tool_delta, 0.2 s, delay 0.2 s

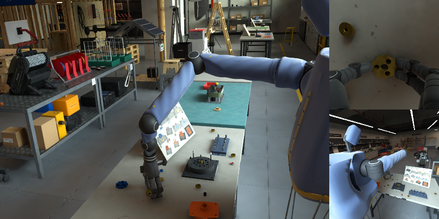R -101 864 1244, -1 100 0, 38 1 -92, 53, tips 0 -39 162, 15 37 164, -15 37 164. Base. Camera 871, -2 33 94, 100 5 0

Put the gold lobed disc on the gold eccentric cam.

R501500507500500500481t500507499i500493497m500493497
